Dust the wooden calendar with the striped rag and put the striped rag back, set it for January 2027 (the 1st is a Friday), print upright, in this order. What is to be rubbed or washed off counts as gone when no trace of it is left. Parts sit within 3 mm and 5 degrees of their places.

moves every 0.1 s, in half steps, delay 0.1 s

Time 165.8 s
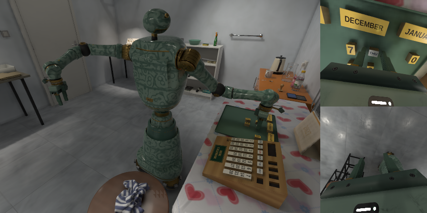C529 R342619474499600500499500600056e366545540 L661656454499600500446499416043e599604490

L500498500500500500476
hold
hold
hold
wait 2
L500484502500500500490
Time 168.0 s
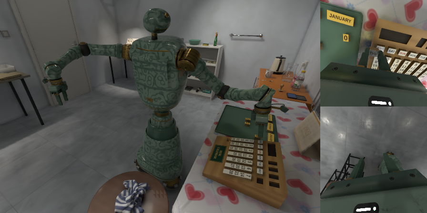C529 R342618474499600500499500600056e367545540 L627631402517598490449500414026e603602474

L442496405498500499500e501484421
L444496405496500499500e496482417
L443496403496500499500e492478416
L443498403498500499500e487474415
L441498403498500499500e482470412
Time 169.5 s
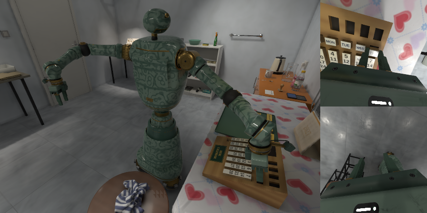C529 R342619474499600500499500600056e367545540 L596637347522597487450500413026e593590426

hold
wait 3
L500502500
L500504500500502502500
L500508500501502504500
L502510500
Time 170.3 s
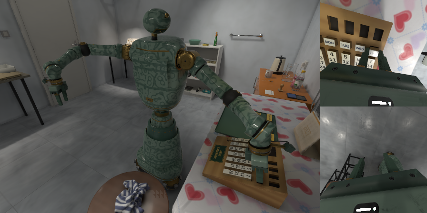C529 R342619474499600500499500600056e367545540 L596637347521597487450499413026e593590426

L504510499
L502508500
L502508500
hold
L500502500
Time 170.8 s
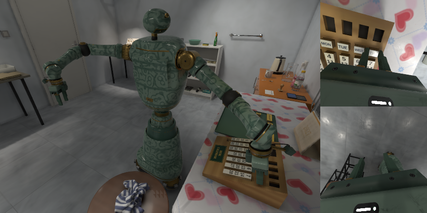C529 R342619474499600500499500600056e367545540 L597640346520597487450499414026e592590425

hold
hold
L500500502500500500510
L500500502500500500504
hold
hold
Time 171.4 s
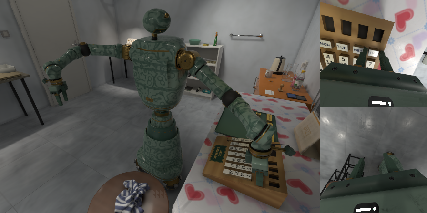C529 R342619474499600500499500600056e367545540 L597640346520597487449499414030e592591425

hold
hold
hold
L497482503
L496466509
L509454529500500502500
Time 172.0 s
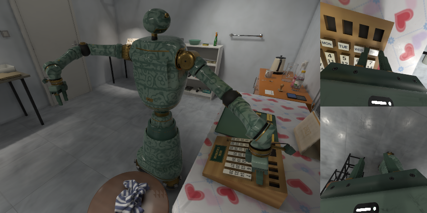C529 R342619474499600500499500600056e367545540 L596638347520597487450499414030e592590426

L527456553
L549472572503500503500
L566490583e534522572
L573498587505500503500e523530577
L573500589505500503500
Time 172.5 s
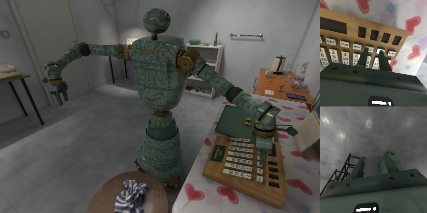C529 R342619474499600500499500600056e367545540 L608631363518598488449499414030e602591438

L573500589503500503500
L575500589503500503500
L575502589505502503500
L575504589505502503500e503516563
L575506589505500503500e499516556
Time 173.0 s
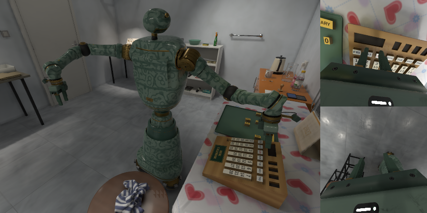C529 R342619474499600500499500600056e367545540 L627631387514599490448498414030e606597458

L575508589505500503519e500510551
L577514586505500505500e501504545
L577520586506500509540e500502535
L577530580509502510529
L576538574509502510538
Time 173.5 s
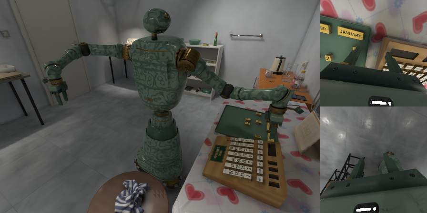C529 R342619474499600500499500600056e367545540 L647634410508599494448498415078e606599471

L573546569509502512500
L565552562509502512500
L543548539
L521540518
L508526506
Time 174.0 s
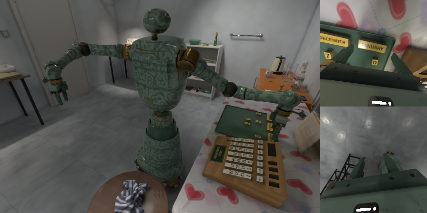C529 R342618474499600500499500600056e367545540 L663646424499600499447499415109e608596470

L502512501
hold
hold
hold
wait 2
L498516500
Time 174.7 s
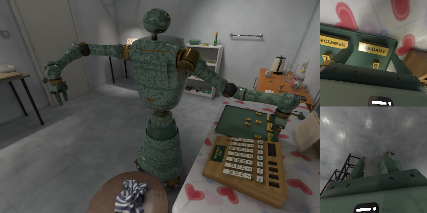C529 R342619474499600500499500600056e367545540 L663649424499600500447499415109e608596470

L497530503
L497532503
L498526500
L500518500
hold
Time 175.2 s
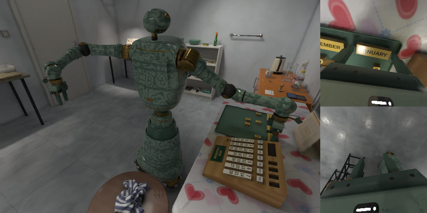C529 R342619474499600500499500600056e367545540 L663656425499600500447499415109e606598470

hold
hold
L500500500500500500478
hold
hold
hold
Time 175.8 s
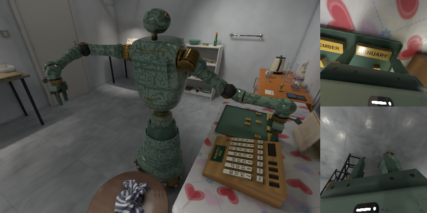C529 R342619474499600500499500600056e367545540 L663656424500600500447500415095e606598469

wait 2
L500486502500500500490
L500468500
L495442495500500498500
L485424489497500497500e501498512
L469420475494498491500
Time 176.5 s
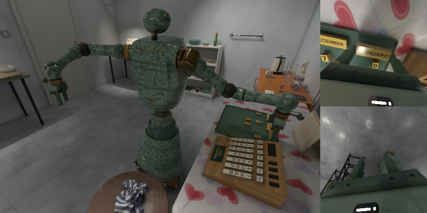C529 R342618474499600500499500600056e367545540 L662647424501600499447500415095e607597471

L455424460490496484500
L444434450489496482500
L440444441487498482500
L438460433491498488500
L436474425494498491500e501500471
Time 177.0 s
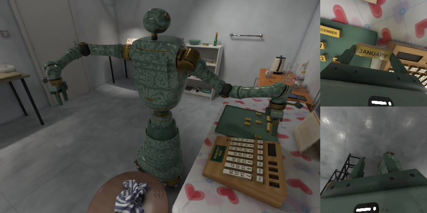C529 R342619474499600500499500600056e367545540 L649630411516598490449500414095e605599475

L435486421495500495500e498502459
L437496421495500495500e497500453
L444506423e495500454
L454514431497500497500
L472522453
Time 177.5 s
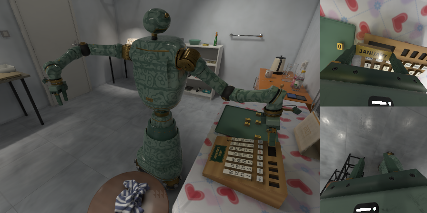C529 R342619474499600500499500600056e367545540 L633628390521597488450500414095e605599465

L493526479498500499500
L503522495
L504514499
L502508500
hold
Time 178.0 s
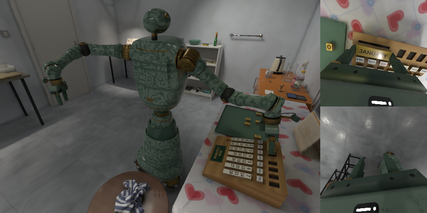C529 R342618474499600500499500600056e367545540 L631634386522597487450500414095e603601461

hold
L502500501
hold
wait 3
L506500499
L508500498
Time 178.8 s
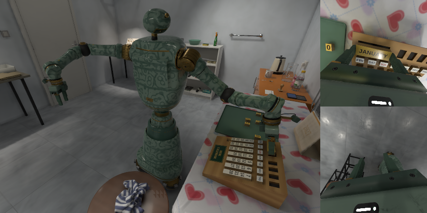C529 R342619474499600500499500600056e367545540 L631634386522597487450500414095e603601461

L504502499
L502504500498500500500
L502506500
L502508500
L502510500
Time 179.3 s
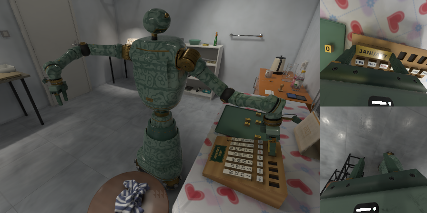C529 R342619474499600500499500600056e367545540 L632635385522597486450499413095e603601460

L504510499
L502506500
hold
L500502500
hold
